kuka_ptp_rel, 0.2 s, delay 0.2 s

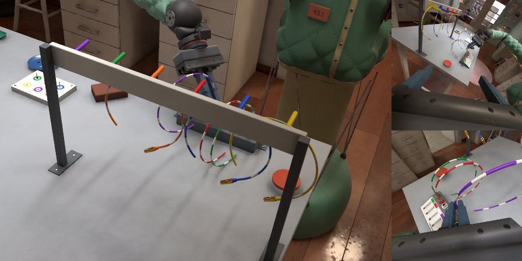R joints 102 66 -100 127 -94 39 4, 698 -176 898, 45 61 -65, 85 -52 10, 8. L joints 40 50 -8 112 -65 79 -22, 698 306 1021, 17 -91 -37, -95 -25 18, 110. Torso joints 455. Camera 1531 101 1494, -73 -27 -62, -40 91 8

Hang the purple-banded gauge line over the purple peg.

R: PTP_REL {A1 0.79, A2 -0.40, A3 0.45, A4 -0.43, A5 -6.63, A6 5.11, A7 6.57}
R: GRIP(0.0)
